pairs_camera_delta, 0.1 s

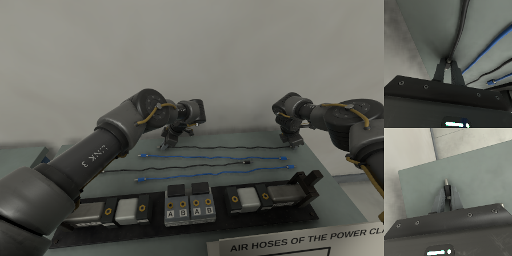R 502 87 774, 50 58 64, 9 70 -71, 16. L -140 90 774, -50 62 60, 0 70 -72, 16. Base. Camera 619, 0 -72 -70

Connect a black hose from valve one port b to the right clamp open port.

R: position x=+0 y=-11 z=-10 rotation rx=-0.5 ry=-0.7 rz=+0.0 grip=-15 | L: position x=+0 y=-11 z=-10 rotation rx=-0.5 ry=+0.7 rz=+0.0 grip=-16 | base forward=+0 left=+0 turn_left=+0.0
